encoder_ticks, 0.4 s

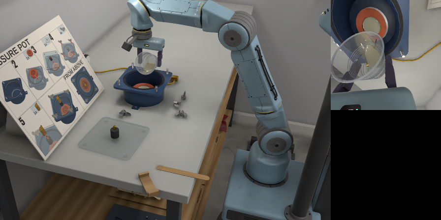R joints -12 20 -22 74 -25 105 48, 556 -19 114, 0 1 -100, 100 -1 0, 60. Torso joints 255. Camera 132 1173 732, 22 -81 -55, -96 -29 3
1908,2279,1799,2891,1763,3246,2598,60,255

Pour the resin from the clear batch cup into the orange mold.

1869,2279,1789,2900,1705,3224,2646,57,255
